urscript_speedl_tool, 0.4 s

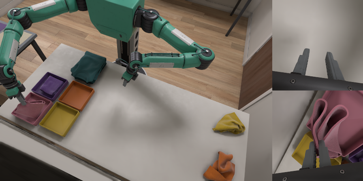R -628 892 420, 14 91 -38, -33 41 85, 7. L -26 867 559, -25 97 -5, 52 18 84, 34. Base. Camera 1049, 3 86 50, 100 -4 0

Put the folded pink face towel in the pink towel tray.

speedl(in_tool([-0.001, 0.067, 0.019, 0.10, 0.01, 0.00]), a=5) # right
rq_move(243) # right
speedl(in_tool([0.000, 0.000, 0.000, 0.00, 0.00, 0.00]), a=5) # left
rq_move(176) # left
set_base([0.000, 0.000, 0.000])
